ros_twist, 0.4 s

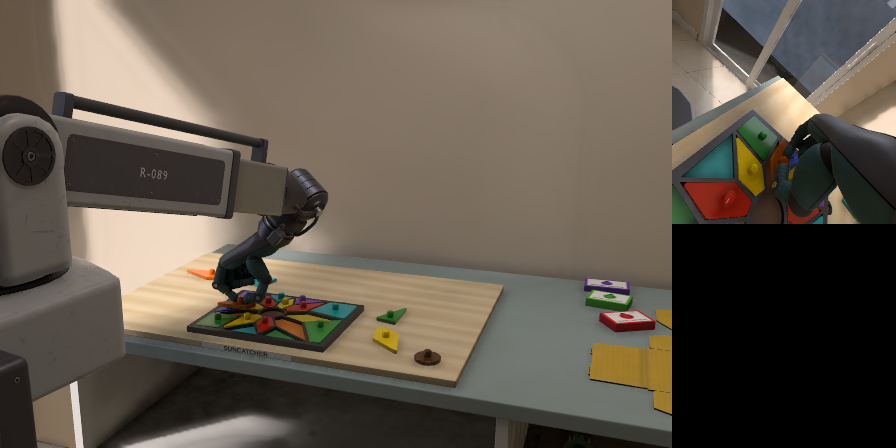R 579 88 38, 0 0 -100, -24 97 0, 0, tips 18 35 104, 19 58 104, 7 33 76, -8 29 69, -17 31 61. Base. Camera -396 -684 489, 83 49 -24, 51 -86 0

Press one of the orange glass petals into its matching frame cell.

twist: {linear: {x: 0.002, y: -0.001, z: -0.030}, angular: {x: 0.00, y: 0.00, z: 0.05}}
gripper: {position: 0.000}
thumb: {thumb_x: 0.000, thumb_y: 0.000, thumb_z: 0.000}
index: {index_x: 0.000, index_y: 0.000, index_z: 0.000}
middle: {middle_x: 0.000, middle_y: 0.000, middle_z: 0.000}
ring: {ring_x: 0.000, ring_y: 0.000, ring_z: 0.000}
little: {little_x: 0.000, little_y: 0.000, little_z: 0.000}
cmd_vel: {linear: {x: 0.000, y: 0.000}, angular: {z: 0.000}}
